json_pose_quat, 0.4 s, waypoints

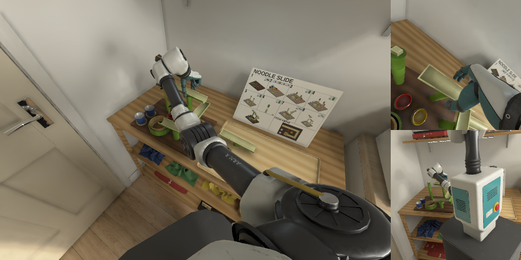R 656 -329 1015, 1 -2 -100, 49 -87 2, 60, tips 15 9 125, 23 84 126, 7 85 125, -10 40 65, -21 39 59. Base. Head -29 47. Camera 79 -41 1450, 57 -33 -75, -48 -88 2
{"arm": {"position": [0.656, -0.329, 1.015], "rotation": [0.009, 0.968, 0.251, 0.001], "gripper": 0.060, "thumb": [0.015, 0.009, 0.125], "index": [0.023, 0.084, 0.126], "middle": [0.007, 0.085, 0.125], "ring": [-0.010, 0.040, 0.065], "little": [-0.021, 0.039, 0.059]}, "base": [0.000, 0.000, 0.000], "head": [-0.499, 0.819]}

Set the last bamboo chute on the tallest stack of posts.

{"arm": {"position": [0.624, -0.345, 1.046], "gripper": 0.061, "index": [0.024, 0.084, 0.126], "ring": [-0.010, 0.040, 0.066], "little": [-0.022, 0.039, 0.059]}}
